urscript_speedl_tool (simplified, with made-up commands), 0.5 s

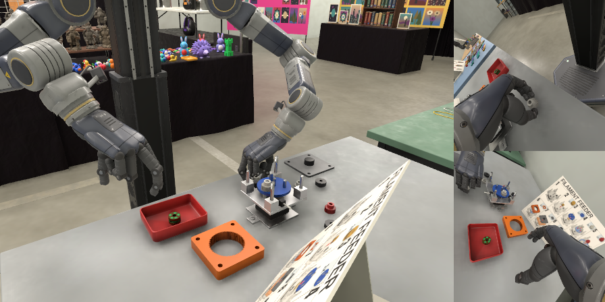R -175 305 501, 0 100 0, 97 0 -23, 86, tips 15 -4 124, 24 97 126, 6 98 126, -10 40 66, -21 39 60. L 81 454 770, 0 100 0, 97 0 23, 25, tips 15 -27 124, 23 -67 125, 7 -67 125, -10 -40 66, -21 -40 59. Base. Camera 472, 0 44 90, 100 0 0

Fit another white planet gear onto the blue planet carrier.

right: speedl(in_tool([0.000, 0.000, 0.000, 0.00, 0.00, 0.00]), a=5)
right: rq_move(24)
right: set_thumb([0.000, 0.000, 0.000])
right: set_index([0.000, 0.000, 0.000])
right: set_middle([0.000, 0.000, 0.000])
right: set_ring([0.000, 0.000, 0.000])
right: set_little([0.000, 0.000, 0.000])
left: speedl(in_tool([0.000, 0.000, 0.001, 0.00, 0.00, 0.00]), a=5)
left: rq_move(248)
left: set_thumb([0.000, -0.005, 0.000])
left: set_index([0.000, 0.014, 0.000])
left: set_middle([0.000, 0.009, 0.000])
left: set_ring([0.000, 0.000, 0.000])
left: set_little([0.000, 0.000, 0.000])
set_base([0.000, 0.000, 0.000])
